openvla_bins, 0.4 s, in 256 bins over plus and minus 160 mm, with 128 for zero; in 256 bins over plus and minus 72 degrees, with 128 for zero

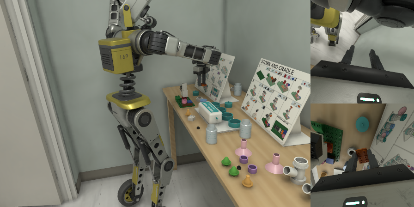R 311 -135 1531, 9 93 36, 77 -29 56, 31. L -142 -340 1477, -55 77 32, -50 -61 61, 46. Base. Camera 552, -9 -93 -36

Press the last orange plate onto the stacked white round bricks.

128 128 128 128 128 128 48 128 128 128 128 128 128 106 128 128 118
